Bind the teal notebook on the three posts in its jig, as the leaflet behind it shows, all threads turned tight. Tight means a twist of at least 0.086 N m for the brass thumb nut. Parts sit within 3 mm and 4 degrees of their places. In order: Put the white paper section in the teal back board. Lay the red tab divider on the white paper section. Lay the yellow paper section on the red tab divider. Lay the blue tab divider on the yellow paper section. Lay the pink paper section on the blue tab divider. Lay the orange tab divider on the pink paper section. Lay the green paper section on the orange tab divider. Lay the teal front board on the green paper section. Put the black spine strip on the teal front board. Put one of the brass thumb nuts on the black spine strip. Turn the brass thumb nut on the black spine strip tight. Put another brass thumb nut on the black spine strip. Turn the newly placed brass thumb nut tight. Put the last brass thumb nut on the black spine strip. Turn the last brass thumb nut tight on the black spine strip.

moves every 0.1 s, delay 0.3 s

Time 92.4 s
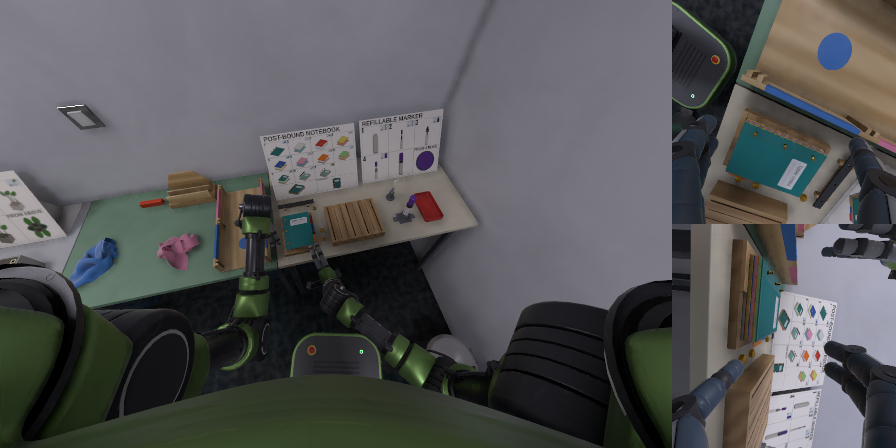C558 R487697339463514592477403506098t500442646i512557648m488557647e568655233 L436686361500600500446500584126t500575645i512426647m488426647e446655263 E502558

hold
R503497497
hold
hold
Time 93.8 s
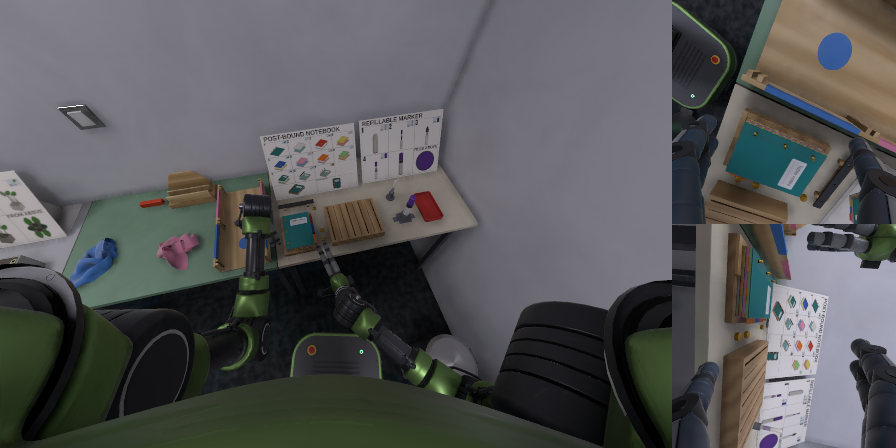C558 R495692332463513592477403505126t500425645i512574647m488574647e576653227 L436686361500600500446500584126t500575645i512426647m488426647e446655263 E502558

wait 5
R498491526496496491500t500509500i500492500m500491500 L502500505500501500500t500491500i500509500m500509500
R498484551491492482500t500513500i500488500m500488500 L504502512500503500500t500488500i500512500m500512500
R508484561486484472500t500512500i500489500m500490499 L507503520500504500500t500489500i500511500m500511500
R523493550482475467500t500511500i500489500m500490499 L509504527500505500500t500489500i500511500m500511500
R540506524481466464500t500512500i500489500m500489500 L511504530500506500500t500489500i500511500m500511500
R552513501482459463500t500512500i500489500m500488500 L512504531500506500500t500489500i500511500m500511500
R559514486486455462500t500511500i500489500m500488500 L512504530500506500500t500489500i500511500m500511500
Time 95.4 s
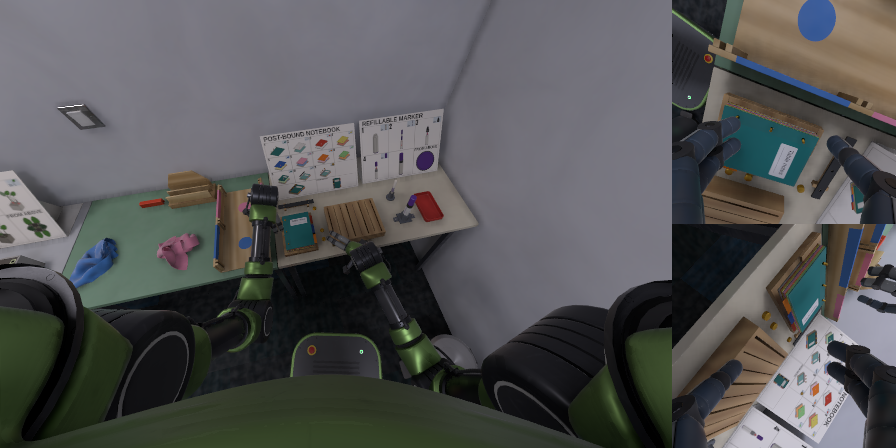C558 R511693347446563556424435499078t500452645i512548647m488547647e559656236 L441689375500600499454501589080t500549646i512452647m488452647e447652276 E502558

R565498491501451458500t500511494i500489492m500490493 L511504532500506500500t500497499i500503499m500503499
R566497493500451459500t500510498i500490497m500490498 L511504532500506500500t500485497i500512498m500512498
R565498492498451460500t500504498i500497498m500497498 L511504531501506500500t500497500i500502500m500502500
R562504484494452463500t500510495i500492497m500491497 L511505531501506500500t500485497i500511498m500511498
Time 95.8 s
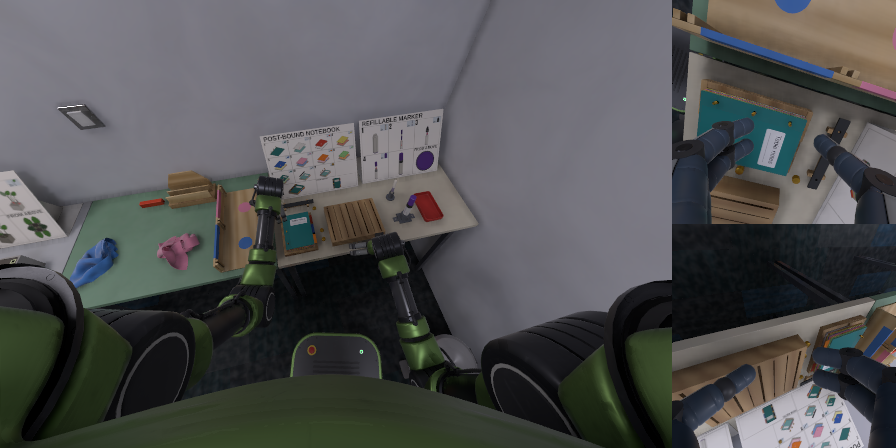C558 R530694342456586527415470456045t500468631i512531632m488531632e558656236 L444691385500600499461500592053t500536646i512465647m488466647e448648285 E502558

R556511478492456468500t500503499i500498499m500498499 L511505531501506500500t500502501i500499501m500499501
R540511480493468478500t500508497i500494498m500494498 L511505531500506500500
R523507487t500498502i500501501m500501501 L512504531500506500500
R509502494498493495500i500501502 L511505531501506500500
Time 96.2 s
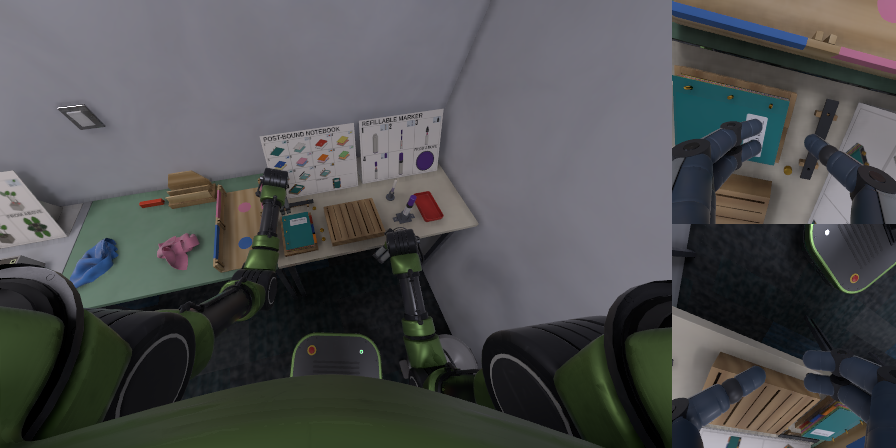C558 R551694338486599507443498418026t500479627i512522629m488522629e557656234 L448693395500600499467500594035t500525644i512473645m488473645e449644294 E502558

Rt500496503m500502502 L511506530501506500500
L509510528501506500500t500501500
L508514524501505500500
L506519517500504500500
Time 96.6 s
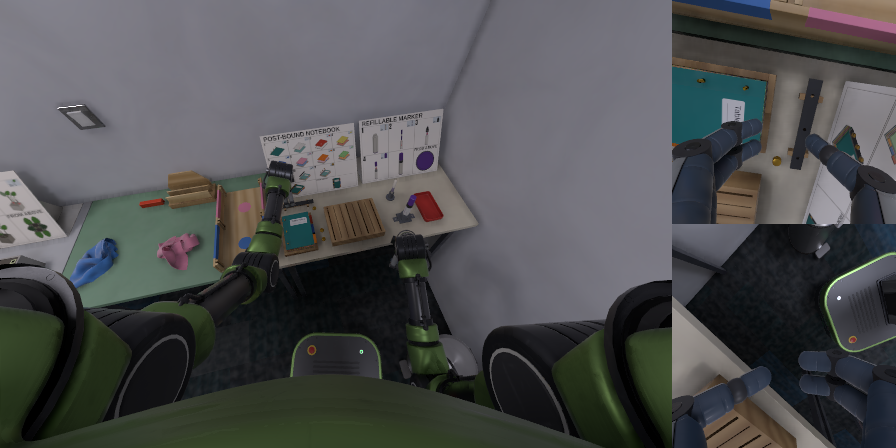C558 R559697334500600501462500407026t500478629i512522630m488521630e557655232 L451695405499600499473501596043t500530645i512470647m488470647e450637304 E502558

L504523509
L502522504
L500519500
L500512499
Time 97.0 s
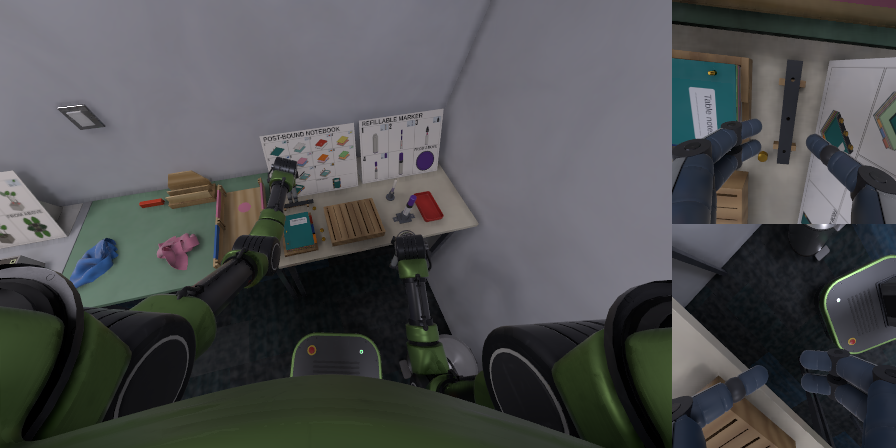C559 R559697333500600500462500407028t500477630i512522631m488522631e557655232 L454700413499600499478501598044t500531645i512470647m488470647e451631311 E502558

hold
L500502499
L500500499
hold
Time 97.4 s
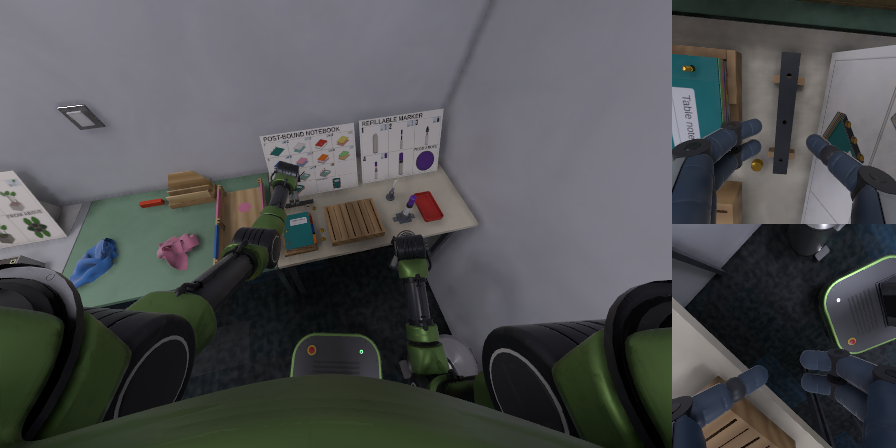C559 R559697333500600500462500407028t500477630i512522631m488522631e557655232 L454706413499600499479501598044t500531645i512470647m488470647e451629313 E502558

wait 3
L500498498
hold
L500498498
hold
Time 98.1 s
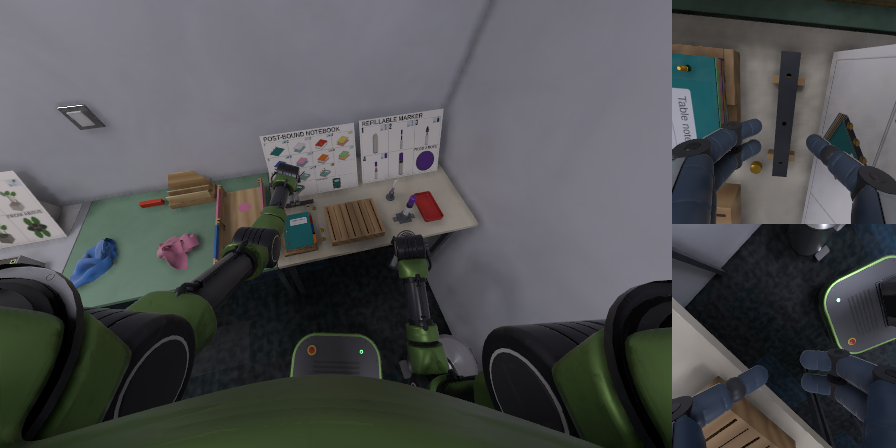C558 R559697333500600500462500407028t500477630i512522631m488522631e557655232 L454706413499600499479501598044t500531645i512470647m488470647e451629313 E502558

hold
L499506499501500499500t500496500i500505500m500505500
L499513499t500497499i500503499m500503499
L498519499t500492498i500507498m500507498
L499519499t500499500i500501500m500501500
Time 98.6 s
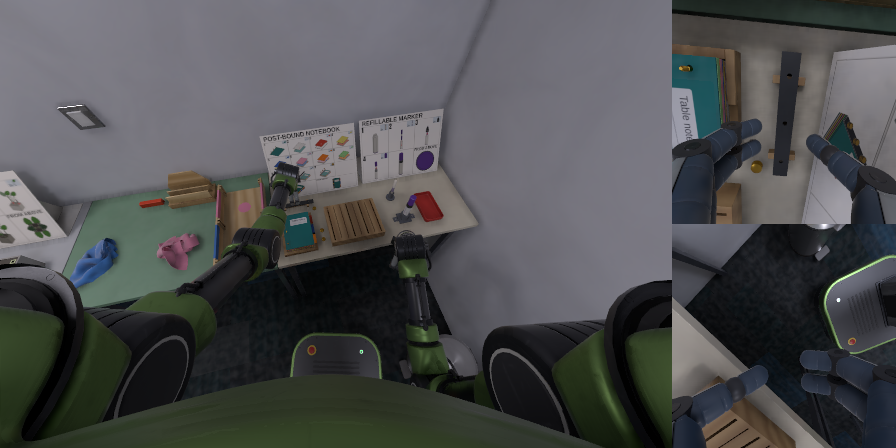C558 R559697333500600500462500407028t500477630i512522631m488522631e557655232 L454706413499600499479500598043t500530645i512471647m488471647e451630312 E502558

L499517499t500494499i500505499m500505499
L500514499t500501501i500500501m500500501
L500512499t500496500i500503500m500503500
L500510499t500502501i500498501m500498501
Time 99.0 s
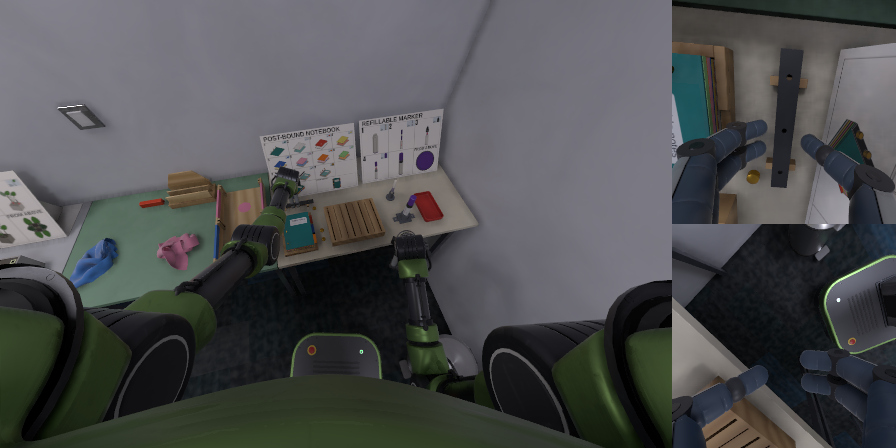C559 R559697333500600500462500407028t500477630i512522631m488522631e557655232 L454712413500600500479500598033t500525645i512475646m488475646e451627315 E502558

L500507498
hold
hold
Lt500496500i500504500m500504500
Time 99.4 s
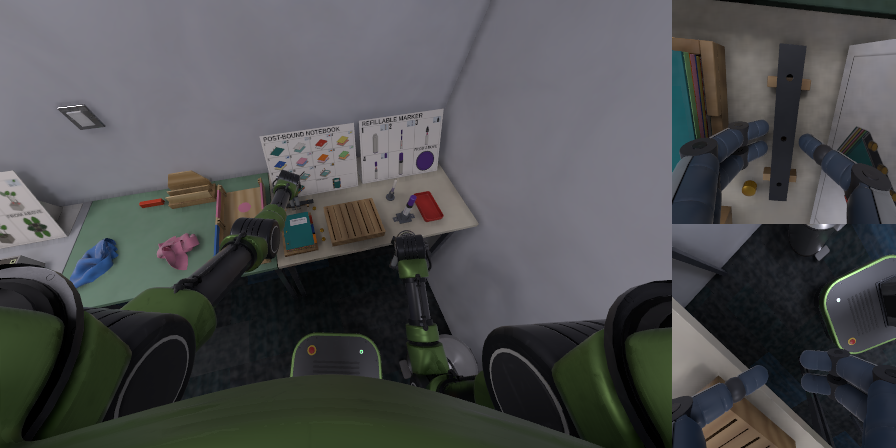C559 R559697333500600500462500407028t500477630i512522631m488522631e557655232 L454716413500600500479500598032t500525645i512476646m488476646e451624318 E502558

Li500505500m500505500
Lt500495500i500505500m500505500
Lt500496500i500505500m500505500
Lt500496500i500505500m500505500
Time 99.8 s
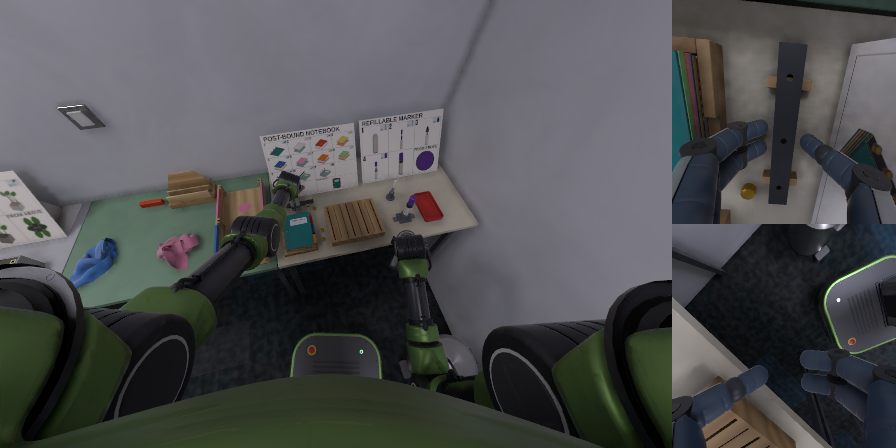C558 R559697333500600500462500407028t500477630i512522631m488522631e557655232 L454716414500600500479500598028t500523645i512478647m488478647e451624318 E502558

Lt500496500i500505500m500505500
Lt500501500i500502500m500505500
Lt500495498i500504498m500504498
Lt500488496i500508497m500508497
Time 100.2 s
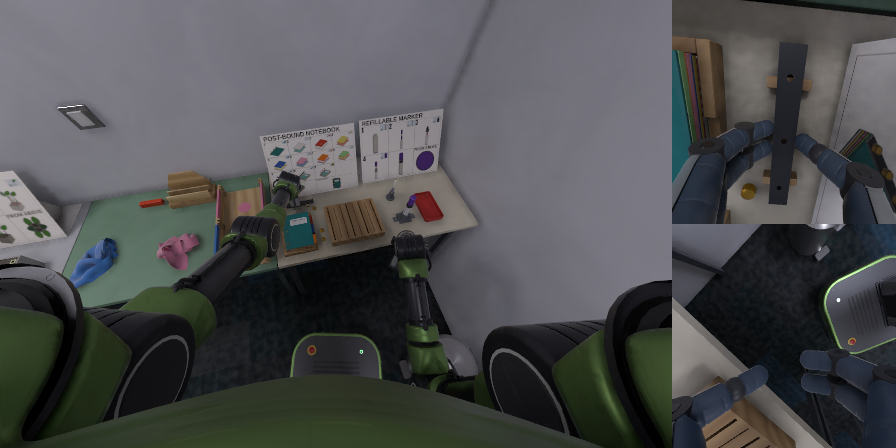C558 R559697333500600500462500407028t500477630i512522631m488522631e557655232 L454716414500600500479500598020t500519646i512482647m488482647e451624318 E502558

Lt500483493i500511496m500511496
Li500511496m500511496
Li500512496m500512496
Lm500513495
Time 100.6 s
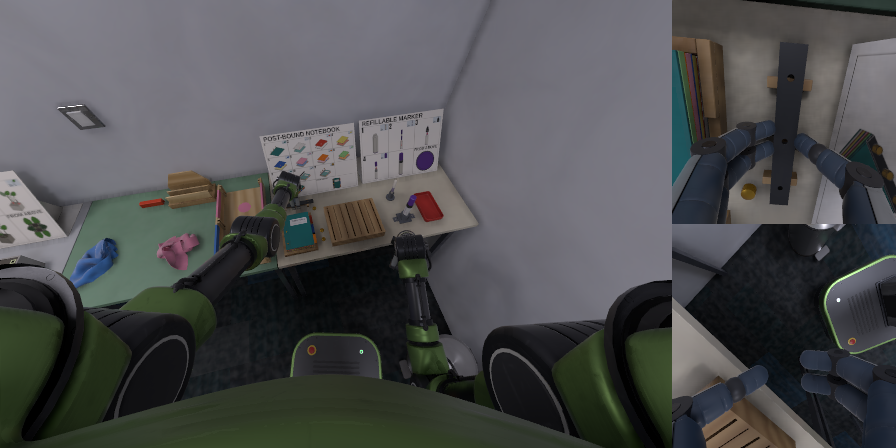C559 R559697333500600500462500407028t500477630i512522631m488522631e557655232 L454716413500600500479500598017t500518645i512483646m488484647e451624318 E502558

hold
hold
L499496499
L499491499
L499481499
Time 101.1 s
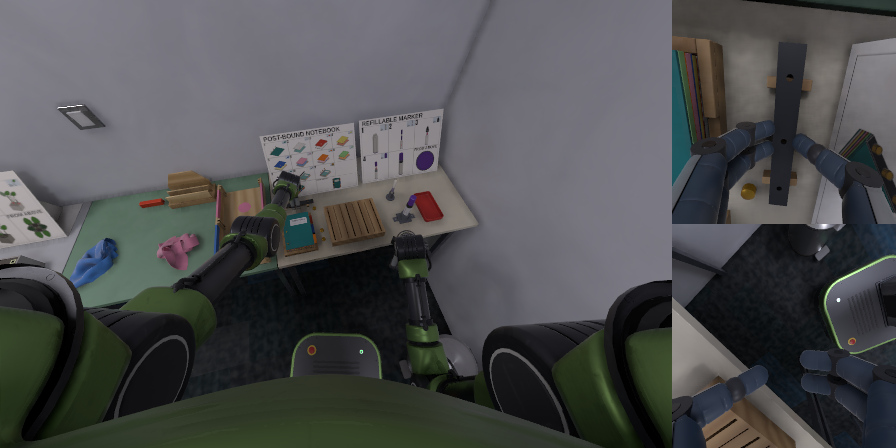C559 R559697333500600500462500407028t500477630i512522631m488522631e557655232 L454716413500600500479500598017t500517644i512483647m488483647e451624318 E502558

L500470498500499500500
L500460494500496500500
L501457489500490500500
L501467480500480500500
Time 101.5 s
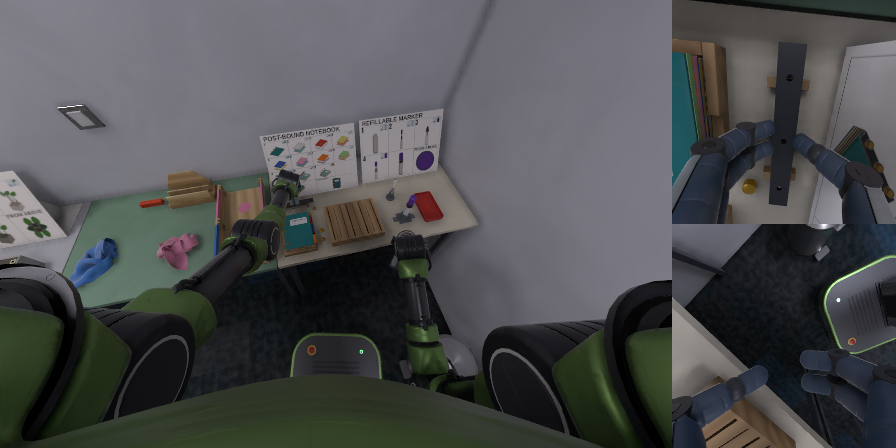C559 R559697333500600500462500407028t500477630i512522631m488522631e557655231 L454712414500600500479500598017t500517644i512483647m488483647e451627315 E502558

L502481471500470500500
L502494465500463500500
L502499463500460500500
L501501463500459500500
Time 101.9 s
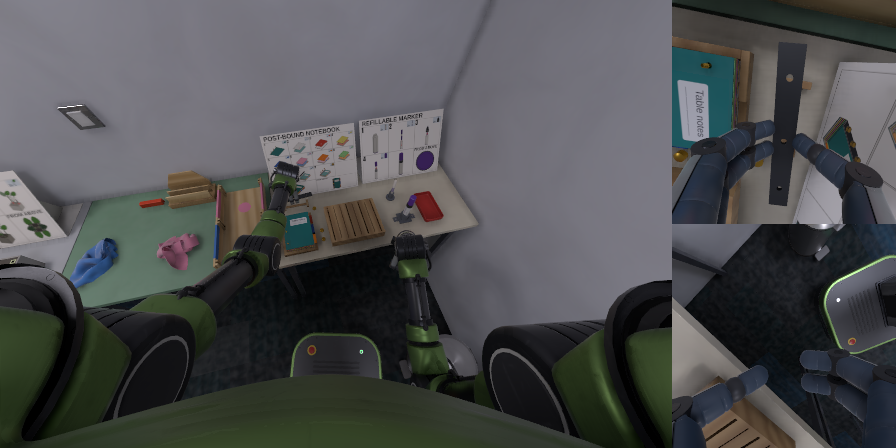C558 R559697333500600500462500407028t500477630i512522631m488522631e557655232 L454701409500600500462500593017t500517644i512483647m488483647e452635307 E502558

L501502462499458500500
L501503462499458500500
L502503462499458500500
L502502462499458501500
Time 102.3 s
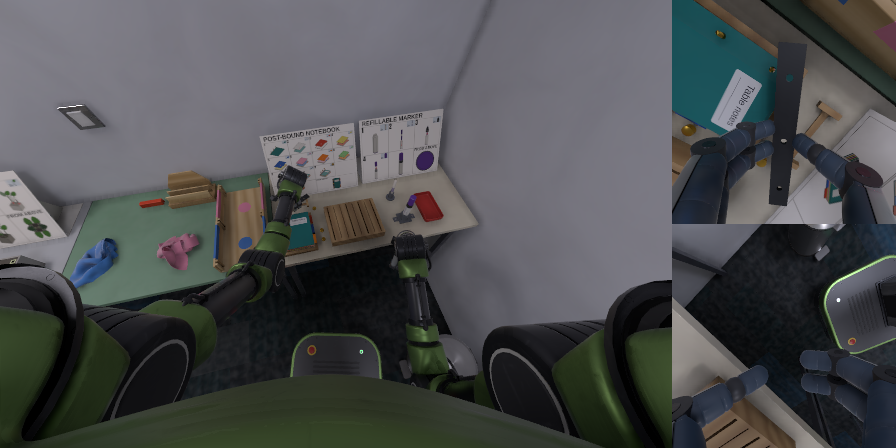C558 R559697334500600500462500407028t500477630i512522631m488522631e557655232 L454701398501600501427500568017t500517644i512483647m488483647e454640300 E502558

L501503462499458501500
L501502462499458501500
L502503463499459500500
L501502467499464500500
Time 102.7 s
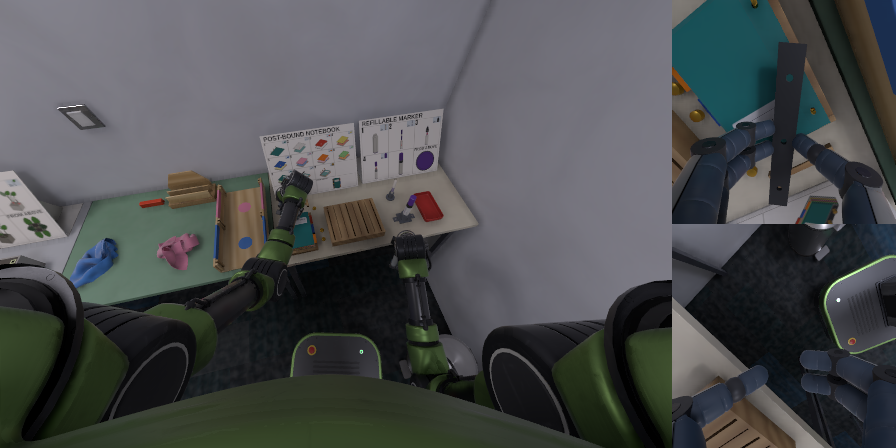C558 R559697334500600500462500407028t500477630i512522631m488522631e557655232 L455702386501600501404500529017t500517644i512483647m488483647e455642295 E502558

L501502473499471500500
L501501481499481500500
L501501489499489500500t500487495i500513495
L500500495
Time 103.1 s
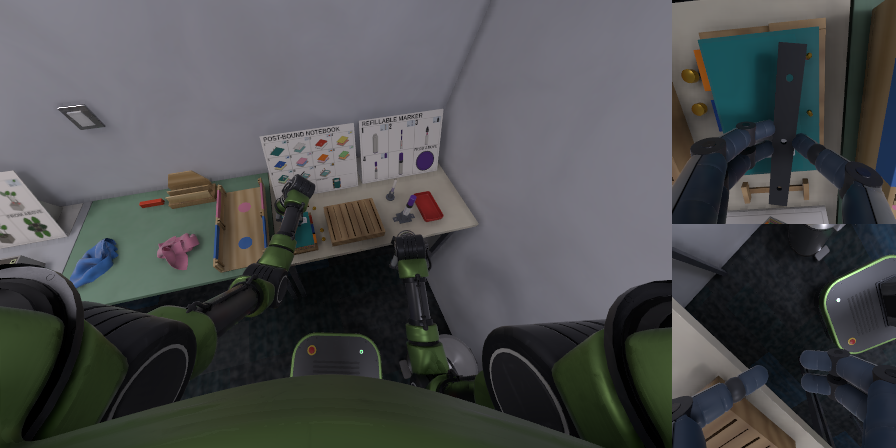C558 R559697334500600500462500407028t500477630i512522631m488522631e557655232 L455703375500600501401500488017t500517644i512483647m488483647e455644292 E502558

hold
hold
hold
L493501498500500499500
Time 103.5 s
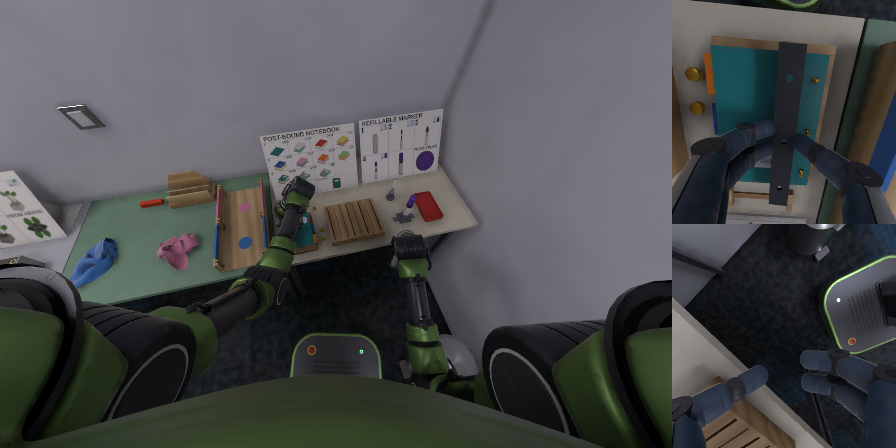C558 R559697334500600500462500407028t500477630i512522631m488522631e557655232 L455703373500600500402500479017t500517644i512483646m488484647e455645292 E502558

L487503496501500498500
L481505495
L481506495501500497500
L485506496
L490506497
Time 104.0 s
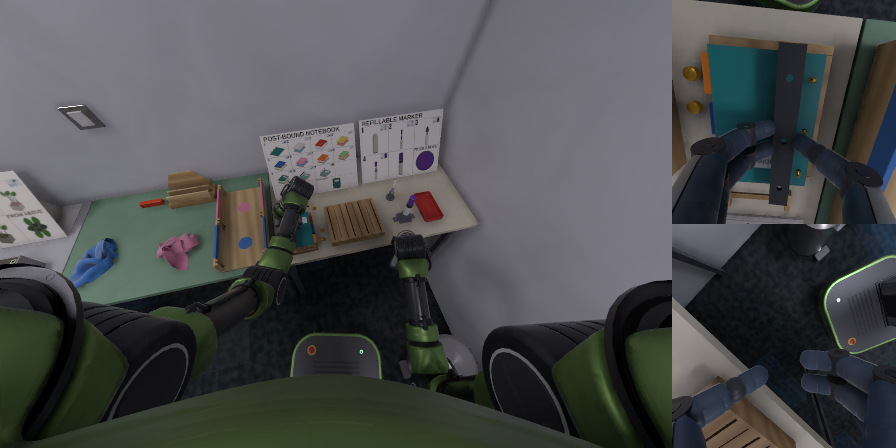C558 R559697334500600500462500407028t500477630i512522631m488522631e557655232 L453704372501600500402501479017t500517644i512483646m488484647e453645290 E502558

L496504498
hold
hold
L500500499
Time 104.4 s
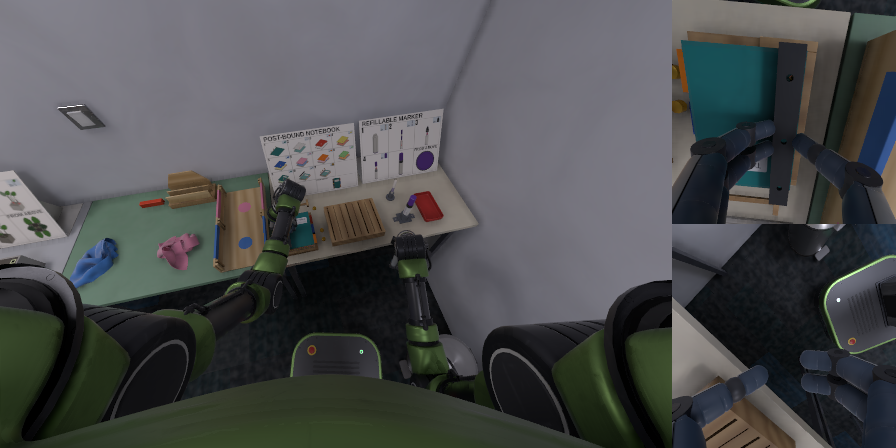C558 R559697334500600500462500407028t500477630i512522631m488522631e557655232 L449706371504600501402504479017t500517644i512483646m488484647e452646289 E502558

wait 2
L499500500
L499502500500501500500
L499503500
L500503499
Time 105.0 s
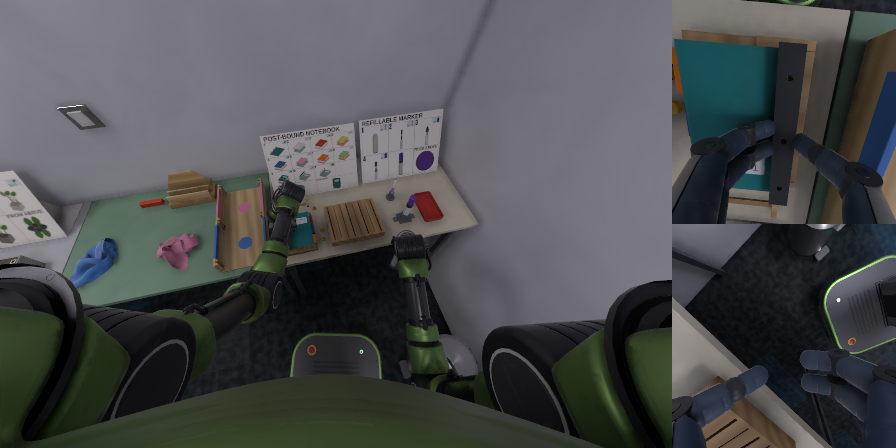C558 R559697334500600500462500407028t500477630i512522631m488522631e557655232 L448707371503600501402504479017t500517644i512483646m488484647e452646289 E502558

L500503499
L500503499
hold
hold
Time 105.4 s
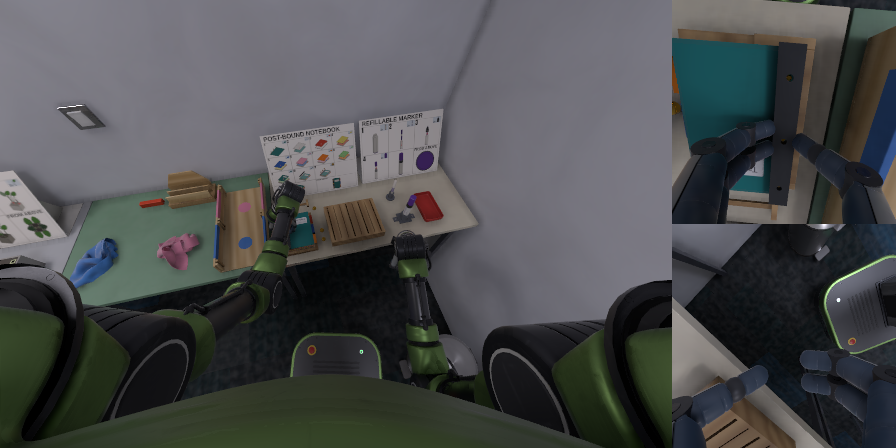C558 R559697334500600500462500407028t500477630i512522631m488522631e557655232 L448708371503600501402504479017t500517644i512483646m488484647e452646289 E502558

hold
Lt500493498i500507498m500507498
Lt500499500i500500501m500500501
Lt500501500i500498500m500498500
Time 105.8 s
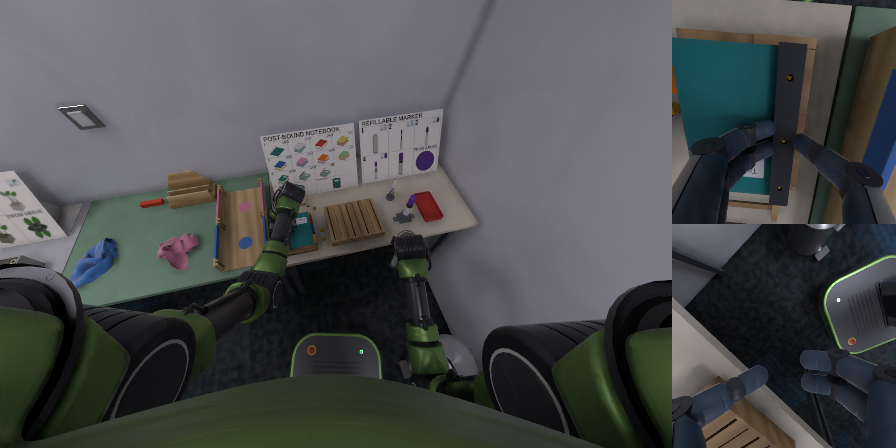C558 R559697334500600500462500407028t500477630i512522631m488522631e557655232 L448708372504600501402504480017t500517644i512484646m488484646e452646289 E502558

Lt500502500i500497500m500497500
Lt500503500i500496500m500496500
Lt500505500i500494500m500493500
Li500493500m500492500
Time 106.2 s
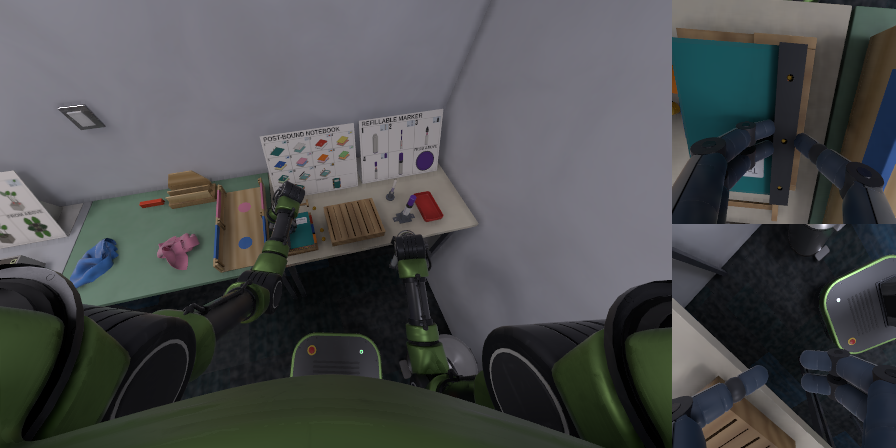C558 R559697334500600500462500407028t500477630i512522631m488522631e557655232 L448708372504600501402504480020t500519645i512482646m488483647e452646289 E502558

Li500493500
Li500494501m500494501
hold
L500498499500501501500
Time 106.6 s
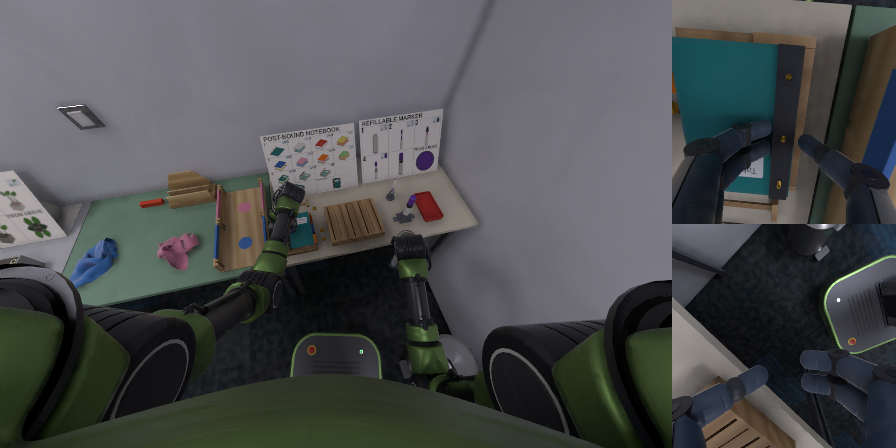C558 R559697334500600500462500407028t500477630i512522631m488522631e557655232 L448708372504600501402504479029t500524645i512478646m488477646e452646289 E502558

L500494499500503501500
L501485499501510501500i500498501m500498501
L500471499501519500500i500501500m500501500
L498460496501528500500i500502500m500503500
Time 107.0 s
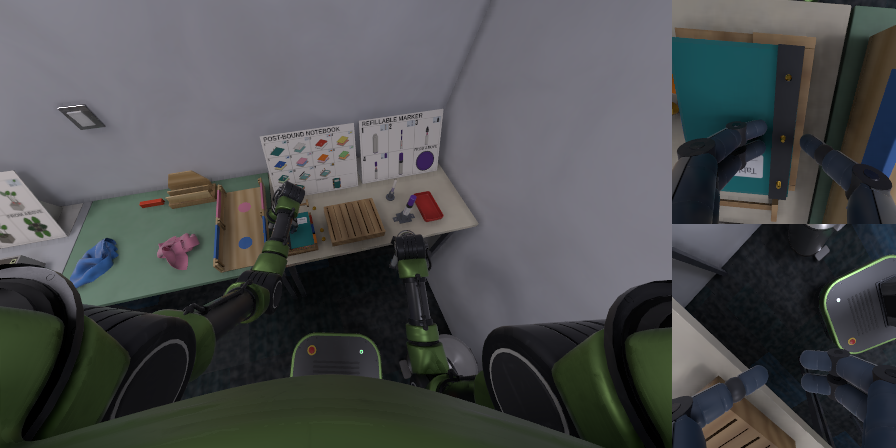C558 R559697334500600500462500407028t500477630i512522631m488522631e557655232 L448708372503600501402503480034t500525645i512474647m488473647e452646289 E502558

R500499499 L494453489501535500500i500503500
L484455476501535501500
L472462458501532502500
L461470442500527502500
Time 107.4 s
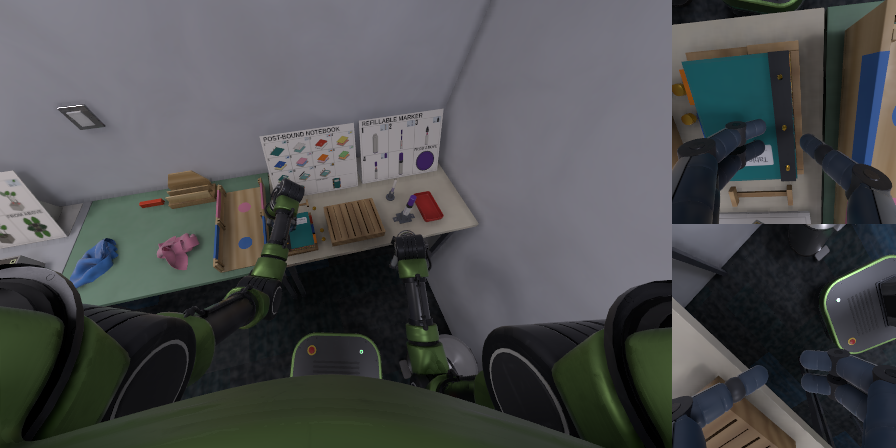C558 R559697334500600500462500407028t500477630i512522631m488522631e557655232 L448698371503600501400503505033t500525645i512475647m488475647e451649284 E502558

L455476433500523502500
L453479429500521502500
L452481427500520502500
L456482432499518502500
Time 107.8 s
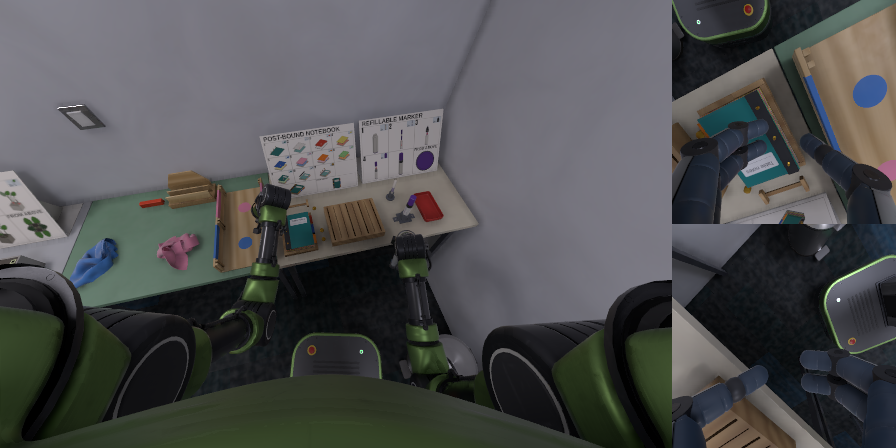C558 R559697334500600500462500407028t500477630i512522631m488522631e557655232 L438687356502600501407502537032t500525645i512476647m488476647e447654266 E502558

L462484441499516502500
L472488456499512502500
L484493474500507501500
hold
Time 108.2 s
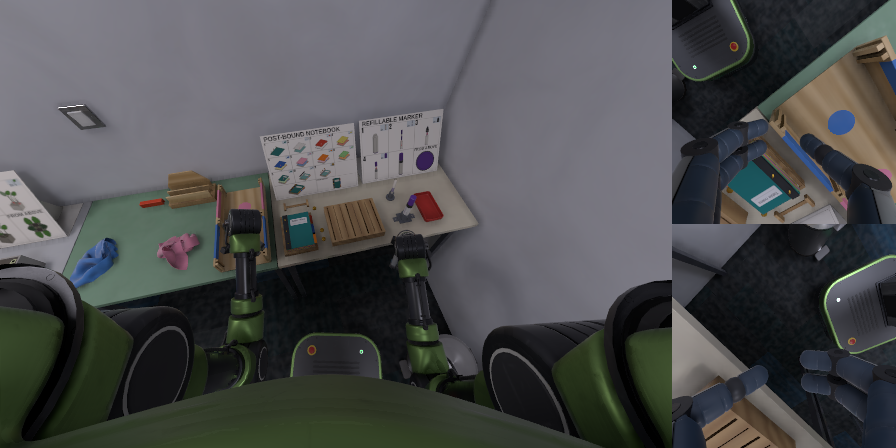C558 R559697334500600500462500407028t500477630i512522631m488522631e557655233 L423681336501600500417500555032t500525645i512476647m488476647e446656246 E502558

L498498496
hold
hold
hold
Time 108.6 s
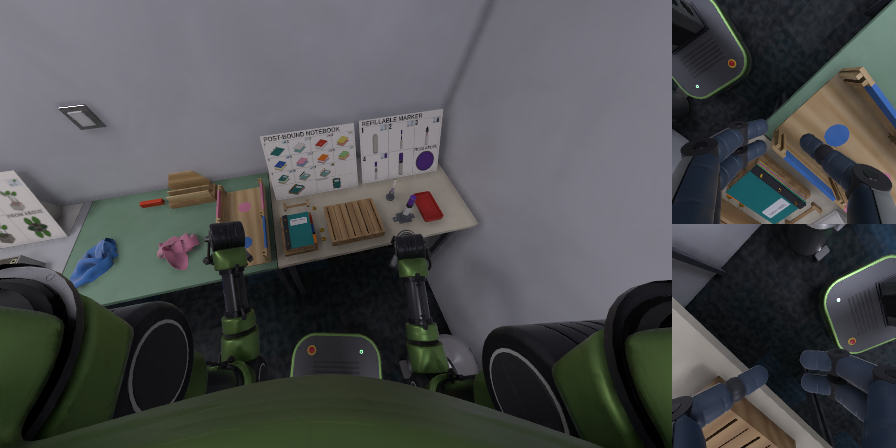C558 R559697334500600500462500407028t500477630i512522631m488522631e557655233 L419679329500600500420500560032t500525645i512476647m488476647e447656240 E502558

hold
L500500499
L500501499
hold
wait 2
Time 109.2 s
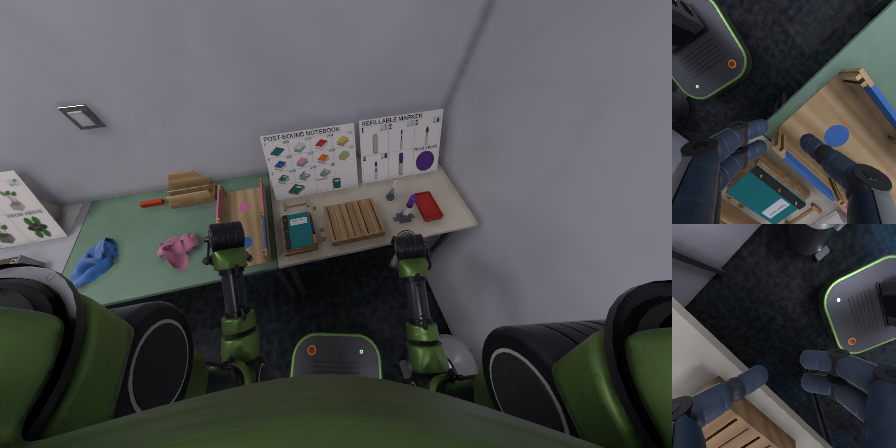C558 R559697334500600500462500407028t500477630i512522631m488522631e557655233 L419680329500600500420500560032t500525645i512476647m488476647e447656240 E502558

hold
R500498499 L500498499
R500494499e500494500 L500493499e500494500
R500487499e500487500 L500486499e500487500
R500478499e500479500 L500478499e500479500
R500471499e500474501 L500471499e500474502
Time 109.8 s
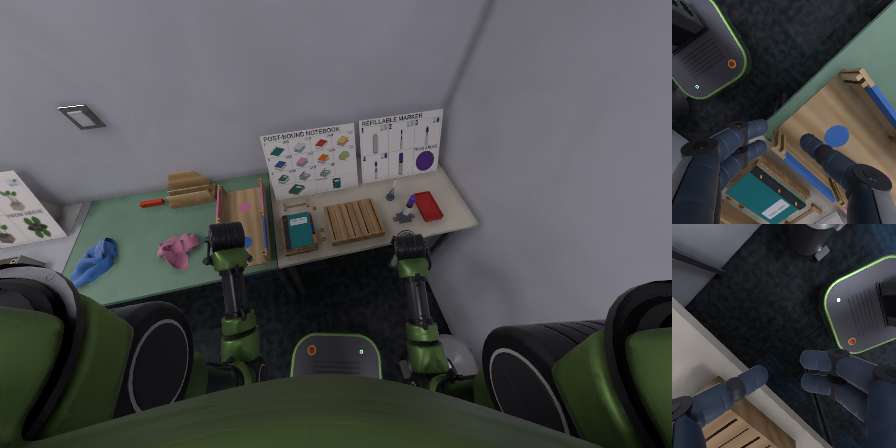C558 R559697334500600500462500407028t500477630i512522631m488522631e557655233 L419680329500600500420500560032t500525645i512476647m488476647e447656240 E502558

R500466499e500472501 L500466499e499472503
R500466499e500471501 L500466499e500471502
R500468500e500471501 L500469499e500471501
R500470500e500471501 L500471499e500471500
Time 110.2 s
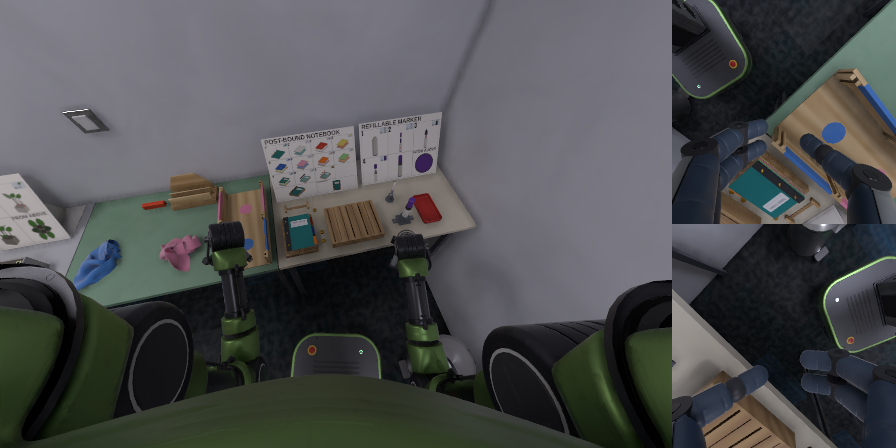C558 R559696334500600500462500407028t500477630i512522631m488522631e557654233 L419679329500600500420500560032t500525645i512476647m488476647e447655240 E502558

R500471499e500471500 L500471499e500471500
R500471499e500471500 L500471499e500471500
R500470499e500471500 L501469499e500471501
R500470499e500471500 L501470499e500471501
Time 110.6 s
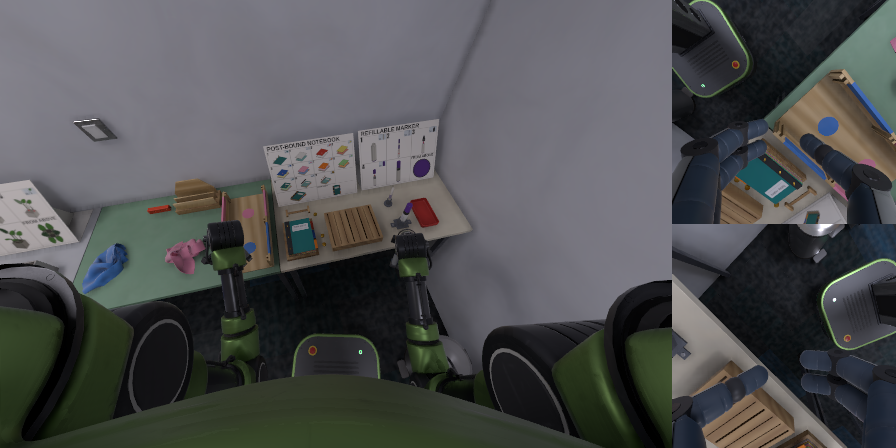C558 R559695334500600500462500407028t500477630i512522631m488522631e557654233 L419678329500600500420500560032t500525645i512476647m488476647e447655240 E502558

R500470499e500471500 L500470499e500471501
R500471499e500471500 L500471499e500471500
R500472499e500471500 L500471499e500471500
R500472499e500471500 L500472499e500471500
